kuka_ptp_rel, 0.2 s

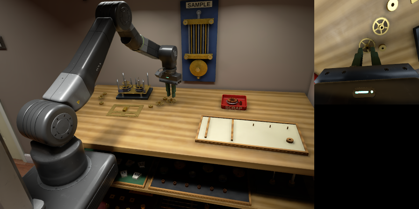R joints 12 65 53 0 61 9, 700 -201 50, 1 0 -100, 36 93 0, 20. Torso joints 533. Base. Camera -381 -472 592, 84 27 -47, 27 -96 -8

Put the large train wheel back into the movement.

PTP_REL {A1 0.00, A2 0.87, A3 -0.04, A4 0.00, A5 -0.83, A6 0.00}
